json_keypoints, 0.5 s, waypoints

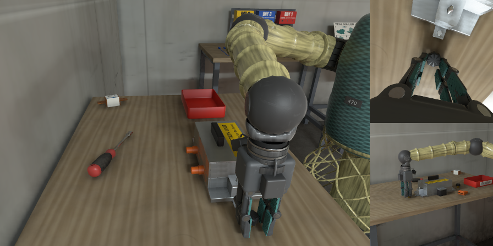R 834 253 32, 0 0 -100, -95 32 0, 30. Base. Camera 1116 522 409, -40 -80 -44, -90 44 2
{"arm": {"points": [834.3, 252.8, 151.5, 857.4, 245.0, 31.4, 810.3, 260.9, 31.6]}, "base": [0.0, 0.0, 0.000]}

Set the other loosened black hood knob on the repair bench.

{"arm": {"points": [834.6, 252.8, 150.3, 864.8, 242.5, 30.1, 803.4, 263.3, 30.4]}, "base": [0.1, 0.0, 0.000]}
